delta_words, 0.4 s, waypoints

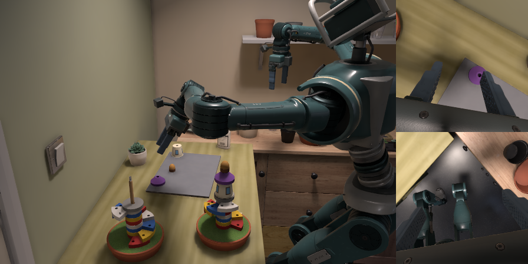R 328 351 1380, 0 100 0, 59 0 81, 110. L -126 467 1021, -51 85 -8, -15 0 99, 56. Base. Camera 649, 0 38 93, 100 1 0

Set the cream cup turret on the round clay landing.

R right 0 L right 17 down 41 away 149 cw 24 tipright 2 B500500500
